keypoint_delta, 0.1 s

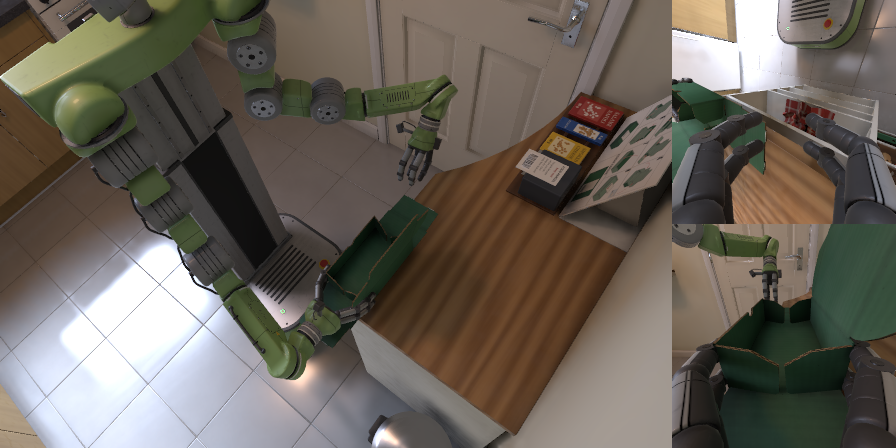R -128 1129 478, 58 17 79, 80 1 -59, 123, tips 19 -70 147, 18 68 147, -18 69 147, -18 -71 146. L 60 1139 821, -36 78 -52, 43 63 64, 47, tips 18 31 147, 18 -32 147, -18 -32 147, -18 32 146. Base. Camera 1962, -12 85 51, 99 14 0

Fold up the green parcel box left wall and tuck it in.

R501500500512501492488501510t500521504i499458504m499457504r500549504 L504518507497497495499495496t500500500i500500500m500500500r500500500 B500500500
